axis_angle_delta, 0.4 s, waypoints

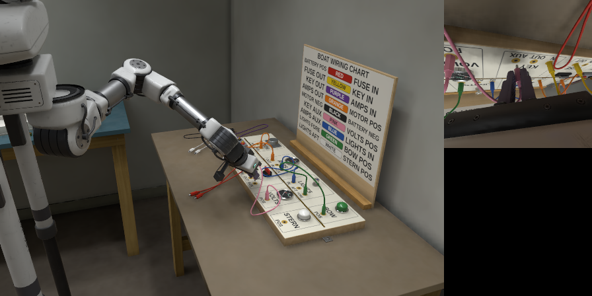R 781 102 67, 56 32 -77, -50 87 0, 11. Base. Camera 351 -925 700, 27 86 -43, 95 -30 -1

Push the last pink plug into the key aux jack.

position: -0.1 0.0 -1.1; rotation: 0.14 -0.99 0.00 0.5; gripper: 0.0
base: 0.0 0.0 0.0
